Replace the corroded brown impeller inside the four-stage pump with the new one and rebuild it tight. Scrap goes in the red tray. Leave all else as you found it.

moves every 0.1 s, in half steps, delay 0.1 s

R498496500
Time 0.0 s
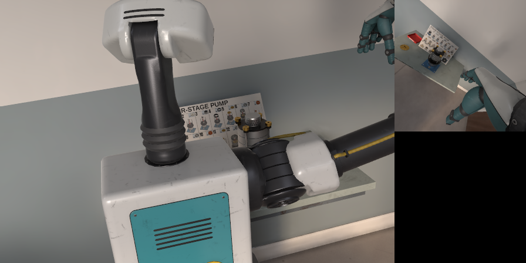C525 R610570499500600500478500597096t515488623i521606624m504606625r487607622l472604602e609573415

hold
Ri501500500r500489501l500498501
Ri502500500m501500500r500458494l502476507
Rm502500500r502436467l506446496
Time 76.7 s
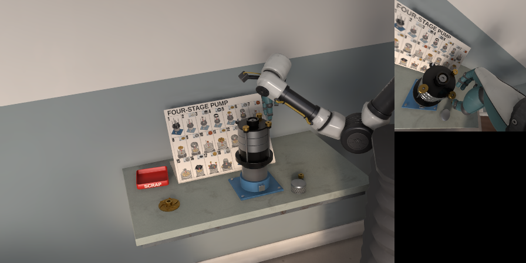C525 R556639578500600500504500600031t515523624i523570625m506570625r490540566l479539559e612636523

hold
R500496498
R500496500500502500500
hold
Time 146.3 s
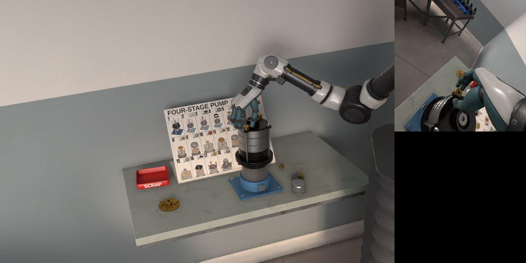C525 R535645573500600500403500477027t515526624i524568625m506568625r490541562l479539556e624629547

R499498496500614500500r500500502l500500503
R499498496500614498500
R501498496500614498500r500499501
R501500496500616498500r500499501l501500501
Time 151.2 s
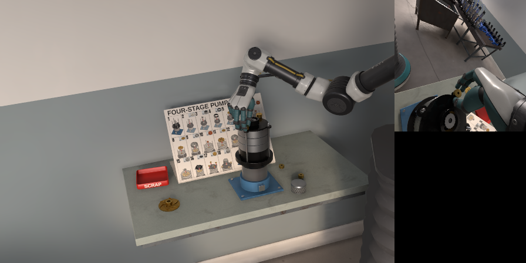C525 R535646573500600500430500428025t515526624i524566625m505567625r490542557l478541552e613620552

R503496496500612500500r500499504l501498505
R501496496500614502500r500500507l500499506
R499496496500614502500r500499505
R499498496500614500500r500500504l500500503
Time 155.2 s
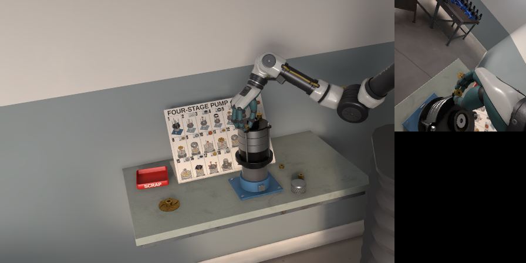C525 R535646573500600501424501436013t515532624i524560625m506561625r490542556l478542551e616621552

R501496496498410502500
R501496496500450502500
R503496496500484500500
hold
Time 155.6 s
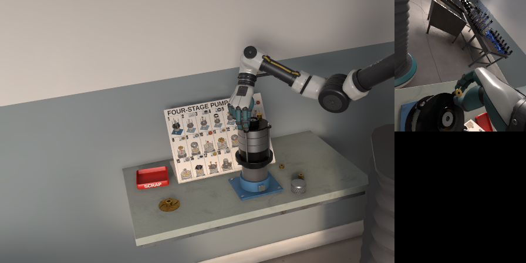C525 R535646573499600500456499410013t515532624i524560625m506561625r490543556l478542551e605614552

Rt500515495i499495498m500492497
Rt500512496i499496498m500493497
R501490496502506500500
R501484496502512500500i499496499
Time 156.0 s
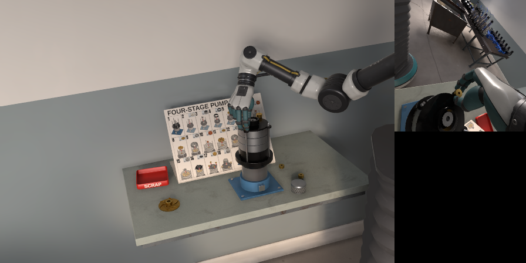C525 R535645573500600500455500411014t515532624i524560624m506561625r490543556l478542551e605614552

hold
hold
hold
R502486498500514500500
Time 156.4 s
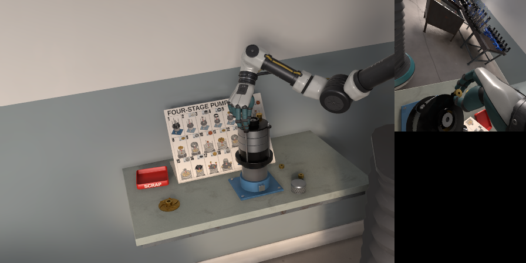C525 R535644573500600500451500413014t515532624i524560625m507561625r490543556l478542551e606615552

R502474498500530500500
R504458499500552500500
R510450500500566500500
R529456508500578500500
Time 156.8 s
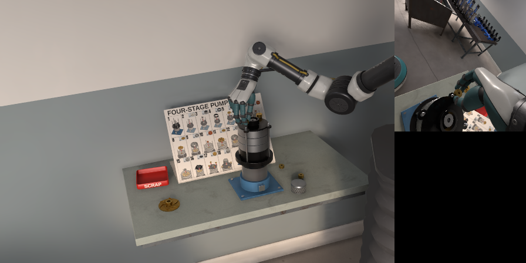C525 R535638573500600500427500431014t515532624i524560625m507561625r490543556l478542551e614618554

R546472517500584502500t501514496i499495498m499492497
R563490524500588500500t501516495i499494498m499491496
R570498526500588500500t502518494i498493498m499490496
R573502524498586500500
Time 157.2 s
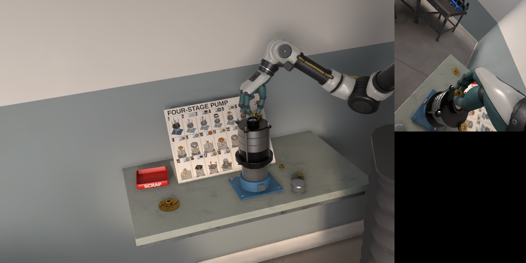C525 R546635578500600501401500483013t515532624i524560625m506561625r490543556l478542551e637621561

R570502526498586502500
R572504526500588502500
R574508529500586500500
R580522530500586500500
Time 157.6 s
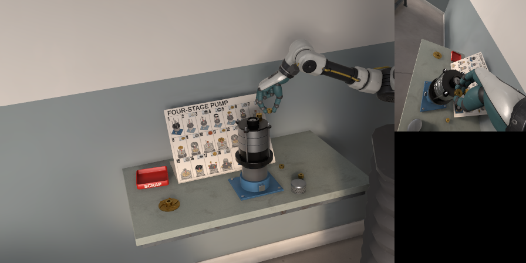C525 R561636584499600500408499539013t515533624i523560625m505561626r490543556l478542551e659615566

R585538535498584500500
R581562534498564500500
R575584531500540500500
R563602524500512498500t500511497i499495498m501493497
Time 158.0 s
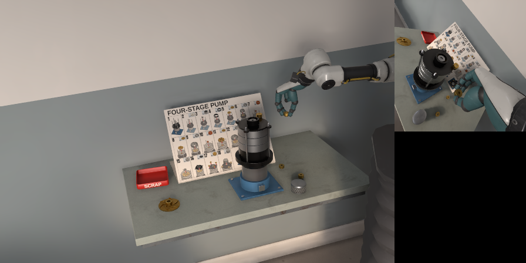C525 R577648590499600500434499575013t515533624i523560625m505561626r490543556l478542551e675599571

R551614520500492498500
R543618519498482500500
R544618517500478500500t501513496
R544616517500476500500t501515495i499495498m499491496
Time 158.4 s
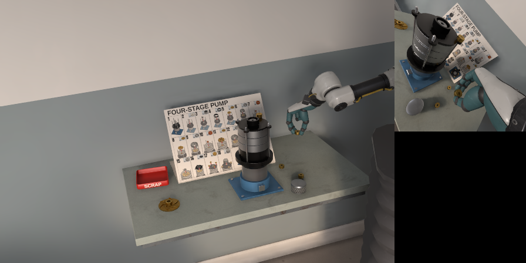C525 R586670595500600500428500569014t515532624i523560625m507561626r490543556l478542551e683605565

R546618517500476500500t501517494i499494498
R544618517500478500500t501518494i499493498m499490496
R542614516502480500500
R534606513502482500500t501517495
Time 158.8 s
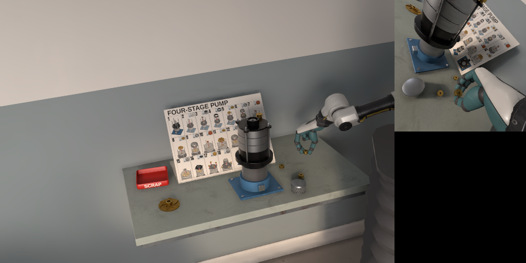C525 R596694598500600500418500557013t515533624i523560625m506561626r490543556l478542551e684618553

R525590509502486500500
R511570504
R502550500
R498532500
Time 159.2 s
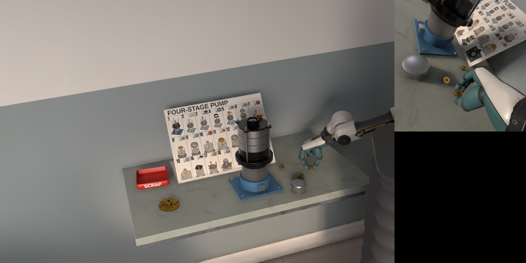C525 R599710600500600500414500552013t514533624i523560625m506561626r490543556l478542551e679626546

R498518498t501511497i499495499m500492497
R498508498
Ri499495498
Rt501512496
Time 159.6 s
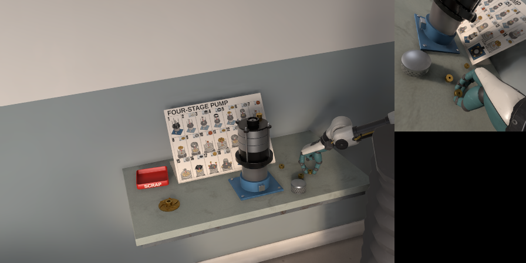C525 R599712600500600501414499552013t514532624i523560625m506561626r490543556l478542551e678628545

Rt501514496
Rt501512496
R500498500t501506498i500498499m500496498
Rt500500501i500500501m500499500
Rt500498500i500502500m500502500
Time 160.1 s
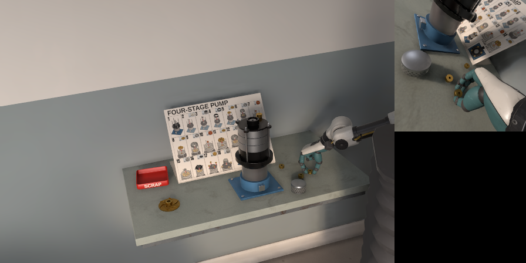C525 R599712600500600500414499552015t515531624i524561625m506561626r490543556l478542551e678628545

Rt500496500i500504500m500504500
Rt500492499i500509499m500510499r500499502l500499501
Rt500492499i500509500r500496503l500500503
Rt500493500i500505501m500505500r500499505l500499504
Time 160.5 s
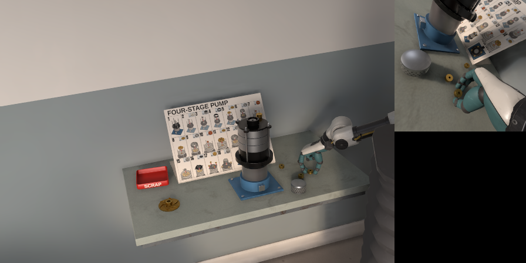C525 R599713600500600500414500552029t515524624i524568625m506570625r490542557l478541552e678628545

Rt500498500r500499503
R498496498t501501500m500499500r500501505l501498505
Rr500499505l501498503
R498488498l501499503
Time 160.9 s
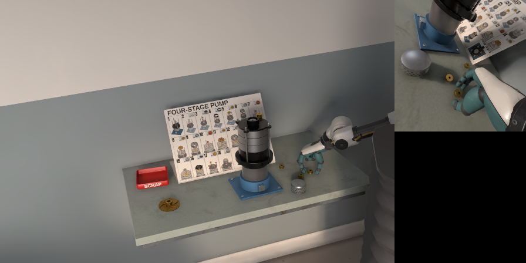C525 R599712600500600500414500552032t515523624i524570626m506570625r490541563l479539558e678628545

R498472498r500500502l500500502
R494446499500508500500r500500501
R486420499500520500500r500500501l500500501
R476398497500534500500
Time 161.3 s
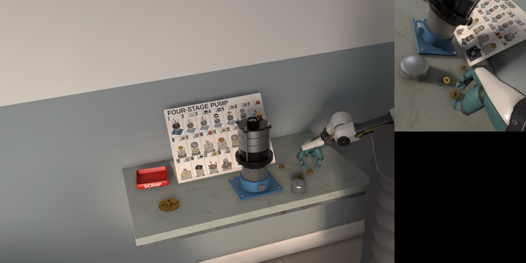C525 R598704600500600500418500557031t515523624i524570626m506570625r490540565l478539559e682624548

R468384496500544500500
R464376497500552500500
R464374499498554500500
R462372499498554500500
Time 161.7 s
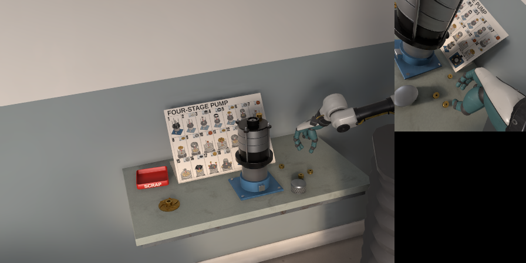C525 R592680599500600500440499580031t515523624i524570626m506570625r490540566l478539560e683616556

R462374499500552500500
R462372497500554500500
R462372497500554500500
R458384498498552498500
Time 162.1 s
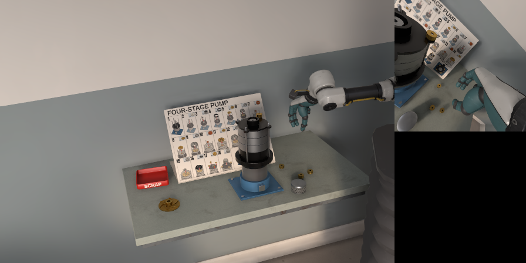C525 R585656600499600501472499596031t515523624i524570626m506570625r490540566l478539560e672617561

R449404498498550498500
R442422495498548500500
R426442494498548500500
R405460494498548498500
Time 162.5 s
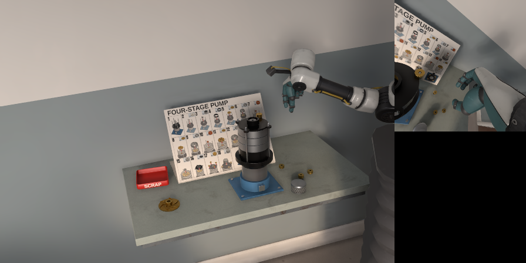C525 R575639600499600500506500600031t515523624i524570626m506570625r490540566l478539560e640630550

R391476493498548498500
R389486493500546498500
R406498492500538498500
R434508493500524500500
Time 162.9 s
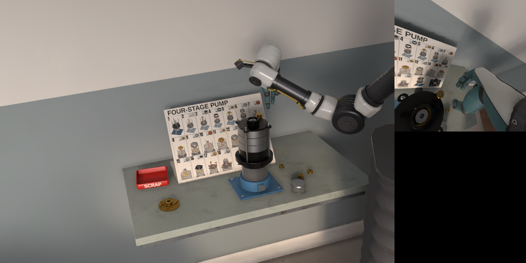C525 R555637599500600500536500593031t515523624i524570626m506570625r490540566l478539560e606625538

R464510495502514500500
R486506497
hold
hold
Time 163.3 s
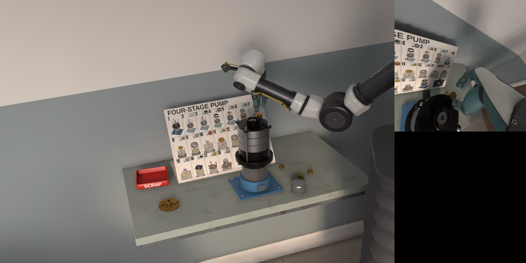C525 R550639599500600500542500591031t515523624i524570626m506570625r490540566l478539560e601623536

hold
R501514496500506500500
R503530496498512502500
R503538496498512502500
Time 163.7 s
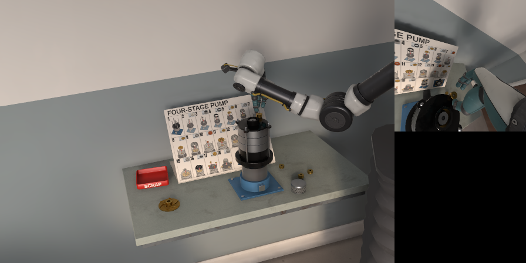C525 R550642599500600500545500589031t515523624i524570626m506570625r490540566l478539560e601623535

R502530498500508500500
R501518496
R501504496
hold
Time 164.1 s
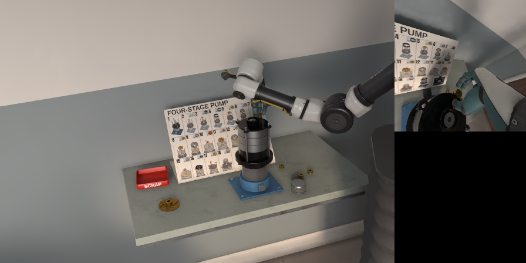C525 R550646599500600500548500588031t515523624i524570626m506570625r490540566l478539560e602624535

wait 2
R502496498500502500500t500504501i500494500m500494500
Rt500510501m500489500
Rt500510500i500494499m500493500
R501496496500498500500t500505500i500494500m500495500
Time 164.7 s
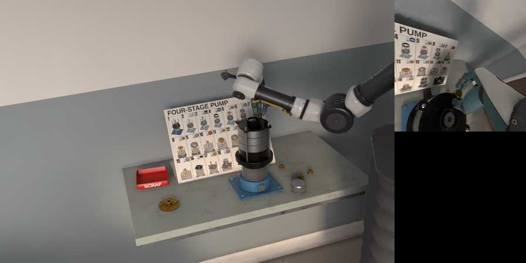C525 R550646599500600500549500587020t515529625i524565626m506563625r490540566l478539560e601624535

R501496496500490500500t500508498i500496499m500497499
R502496498500478500500t502524491i498489496m499489495r500500498l501500498
R502498498500446502500t504537481i497482492m499482490r500500497
R502496498502414502500t504535483m499483491l501500497
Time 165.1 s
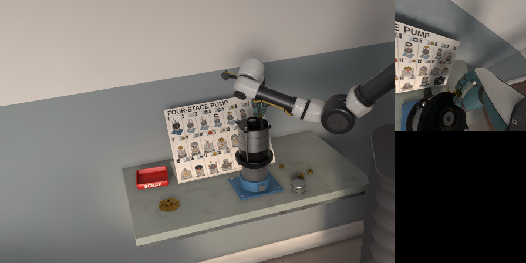C525 R550646598500600499540501592013t515532624i523561625m506560625r490540565l479539559e605626535

R502496498502392502500t504533484m499484492r500500497
R500494500502386500500t503532485m499485493r500500497l501500497
R500494500502386500500t500530486i497484494m500487494
R500494500502386500500t498527488i497485495m501489495r500500497l500500498
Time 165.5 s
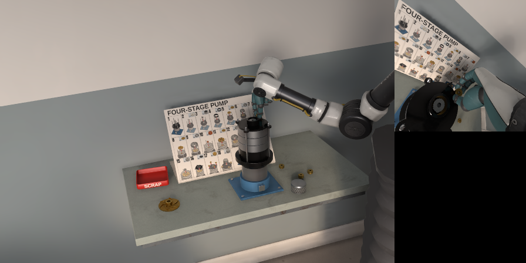C525 R550647598500600500471500596010t519534624i524560625m504558624r490540561l479539556e624632542

R498494500500386502500t497525490i497487496m501491496l500500498
R498494500500386502500t496522491i497488496m501492496r500501497l500500498
R498496498500390502500t496520493i498490497m501493497l500501498
R498496498500390502500t495516494i499492497m501495498
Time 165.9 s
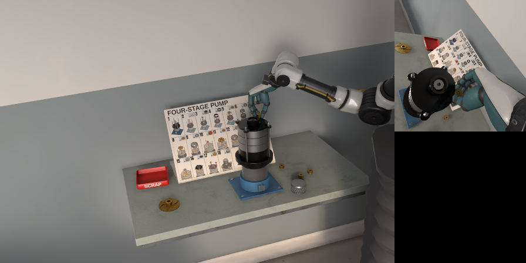C525 R550646599500600500413500550011t518534624i524561625m505559624r491540558l479539553e642624558

R498496498500394500500t495514495r499501498l500501499
R498496498500396500500t496513496i498493498m500495498l500501499
R498496498500396502500i498493498m500494498r499501499
R498496498498396502500t498518494i498492497m500492497r500502499l500501499
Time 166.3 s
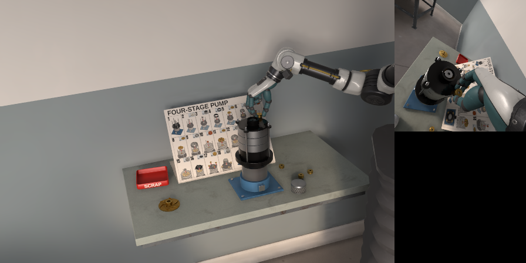C525 R550646599501600501402501481012t515532624i524560625m506560625r490541556l478541552e638615566

R498496500500398500500t499519493i498491497m500492496
R498496500500398500500t499518494
R498496498500410500500
R499496496500444500500
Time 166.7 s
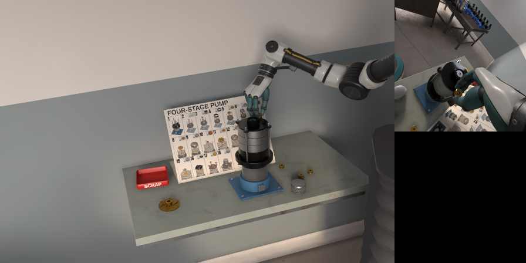C525 R550646599499600500436500423012t515533624i524561625m506560625r490543556l478542551e617607565

hold
hold
hold
R501496496500500498500t499512496i499494498m500495498
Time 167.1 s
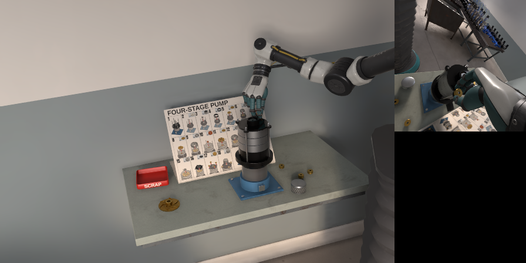C525 R550646599499600500449500414012t515533624i524560625m506559624r490543556l478542551e613605564

Rt500503499i500499499m500499499
R499496496500504500500t500498500i500502500m500501500
R501496496500516500500t500497500i500504500m500504500
R502496498500548500500t499495500i500506500m500507500r500499501l500500501
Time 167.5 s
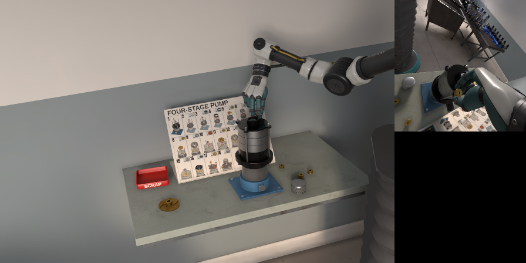C525 R550646599499600500448499415016t516530624i524562625m506560624r490543556l478542551e614606564

R502496498500582498500t499495500i500506500r500498504l500499504
R505496497500600500500i500504500m501504501l500499503
R503494494500604502500t500499500r500498507l501498505
R503496494500604502500r500499505l500500503
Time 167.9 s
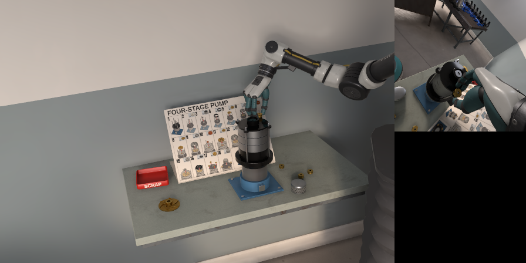C525 R550646599500600500412500453027t515525624i524568625m506567625r490541559l478541554e635614567

R499496494500602502500m500501500r500500504l500500503
R499498496500604500500r500500502l500500502
R498498498500608500500r500500502
R498498498500612500500
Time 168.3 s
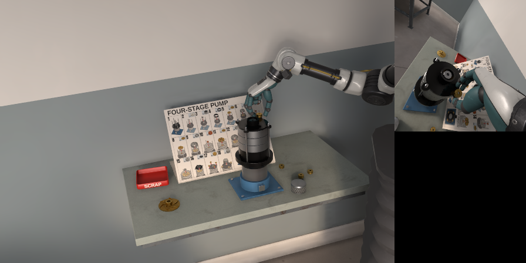C525 R550646599500600500402500520027t515526624i524568625m506568625r490540564l478540558e643621561

R498498498500614500500l501500501
R498498498500614500500r500500501
R500498498500616498500
R501498496498616498500l500499501
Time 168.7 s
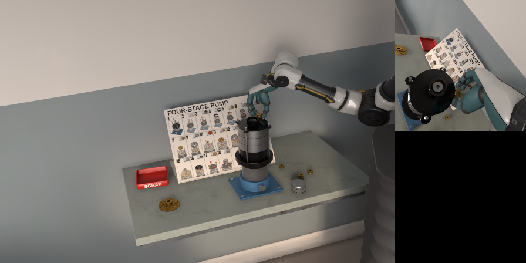C525 R550646599499600500443499582027t515526624i524568625m506568625r490540566l479540559e628632545

R501498496498616498500
R501498496498614498500
R501498496499616496500
R501498496501596496500
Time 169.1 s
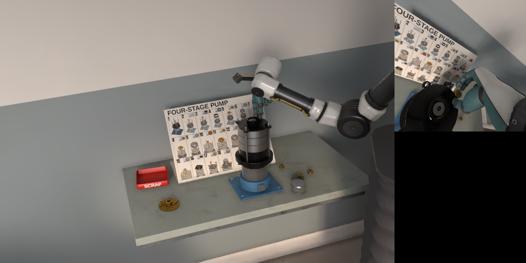C525 R550646599498600500517501599027t515526624i524568625m506568625r490540566l479539560e608628536

R501496494501554496500
hold
R503496496
hold
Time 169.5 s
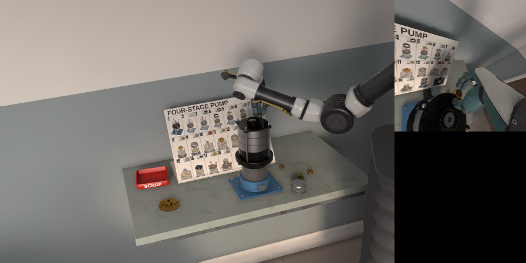C525 R550646599500600500548500588027t515526624i524568625m506568625r490540566l479539560e602624535

Rt500505500i499496500m500495500
R499496496500502500500
Ri500496500m500495500
Rt500504500i500496500m500495500
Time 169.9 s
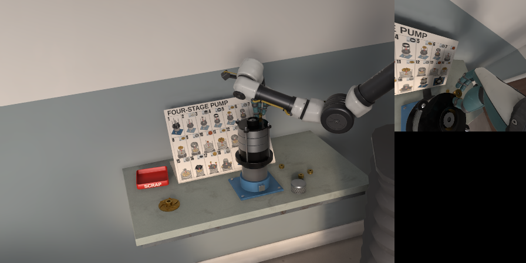C525 R550646599500600500549500587019t515530624i523565625m506564625r490540566l479539560e601624535

R502496498500498502500t500504500i500496500
R502496498500492502500t500501500i500498500m500499500
R502496498500480500500t500508498i499498499m500496498r500500499l500500499
R502498498500448500500t501517494i499494498m500492496r500500497l501500497
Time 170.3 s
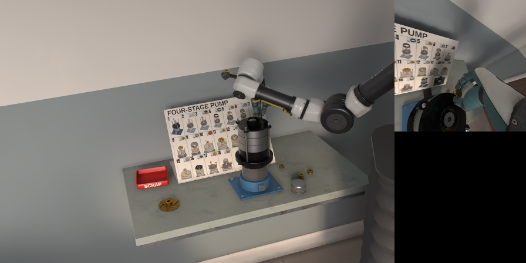C525 R550646599499600500546501589016t515531625i524562625m506562626r490540566l479539560e603625535

R502498498500416500500t502524490i498490496m499489494
R502496498502394500500t502524490m499489495r500500497l501501497
R502496498502388500500t502525489i498490496m499488494r500500497l501501497
R502496500502386500500m500489495r500500497
